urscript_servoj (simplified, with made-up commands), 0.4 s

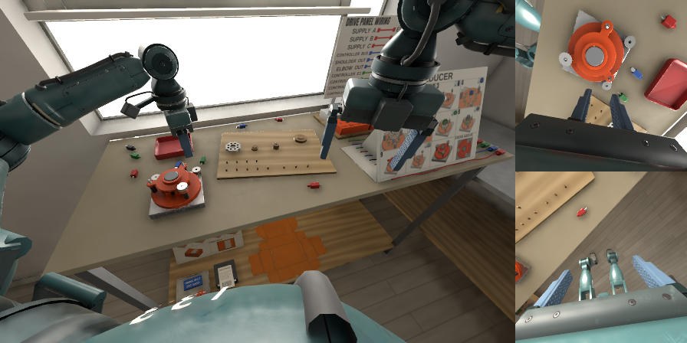R joints 115 30 -91 102 -66 96 -107, 408 -86 219, 0 0 -100, 0 -100 0, 110. L joints 87 60 -73 101 91 -104 -5, 455 313 129, 0 0 -100, 72 69 0, 34. Torso joints 393. Base. Camera 109 22 426, 71 19 -68, 26 -97 0
right: servoj([2.0077, 0.5168, -1.5933, 1.7723, -1.1583, 1.6817, -1.8668])
right: rq_move(0)
left: servoj([1.5139, 1.0474, -1.2794, 1.7643, 1.5878, -1.8156, -0.0957])
left: rq_move(176)
set_torso([0.393])
set_base([0.000, 0.000, 0.0000])

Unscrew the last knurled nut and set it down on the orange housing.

left: servoj([1.4862, 1.0858, -1.2406, 1.8665, 1.6083, -1.8332, -0.7861])
set_base([0.000, 0.000, 0.0001])
